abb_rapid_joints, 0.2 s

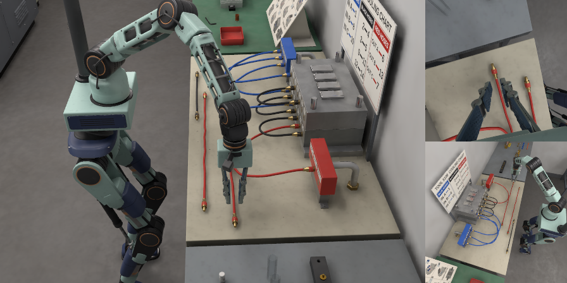R joints 24 51 -35 79 28 55 27, 440 -442 82, -1 -8 -100, -100 1 1, 24. Torso joints 387. Base. Camera 384 -1483 1095, 0 79 -61, 100 -2 -3
MoveAbsJ [24.4,51.1,-34.6,79.4,27.9,54.9,27.2], vmax, fine, tool0;
g_MoveTo 23.6;
Set_torso [387.1];
Set_base [0.0,0.0,0.0];

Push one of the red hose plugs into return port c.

MoveAbsJ [25.0,53.9,-32.9,80.5,29.2,50.9,26.6], vmax, fine, tool0;
